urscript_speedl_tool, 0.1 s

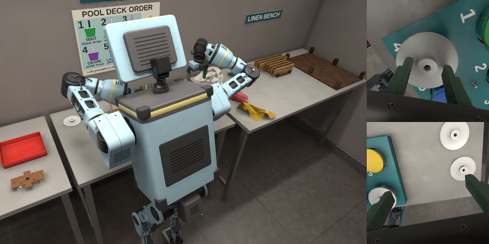R 148 822 1384, 0 100 0, 81 0 58, 110. L -146 982 1081, 1 100 0, 13 0 99, 46. Base. Camera 1086, 5 64 76, 100 -9 0

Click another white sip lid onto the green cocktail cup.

speedl(in_tool([0.000, 0.000, 0.000, 0.00, 0.00, 0.00]), a=5) # right
rq_move(0) # right
speedl(in_tool([0.148, 0.039, -0.082, -0.01, 0.01, -0.29]), a=5) # left
rq_move(149) # left
set_base([0.000, 0.000, 0.00])
